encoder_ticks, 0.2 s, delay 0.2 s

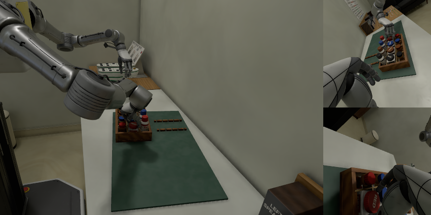R joints 47 55 -71 110 93 -40 -84, 534 -127 93, 35 23 -91, -55 84 0, 33, tips 13 16 134, 16 84 135, 7 47 80, -11 44 72. L joints 24 56 -19 110 84 -75 -34, 573 310 211, 0 0 -100, -34 94 0, 60, tips 12 -13 134, 26 -89 136, 7 -89 135, -11 -44 71. Torso joints 818. Base. Camera 310 -1050 636, 33 84 -43, 94 -34 7
2578,2676,1238,3304,3107,1589,1097,33,13,16,134,16,84,135,7,47,80,-11,44,72,2322,2681,1829,3305,3001,1192,1665,60,12,-13,134,26,-89,136,7,-89,135,-11,-44,71,818,0,0,2048

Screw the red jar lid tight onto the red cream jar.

2574,2671,1236,3298,3105,1591,1094,24,14,24,134,16,82,135,7,47,79,-11,43,71,2322,2681,1829,3305,3001,1192,1665,60,13,-13,134,26,-89,135,7,-89,135,-11,-44,72,818,0,0,2048
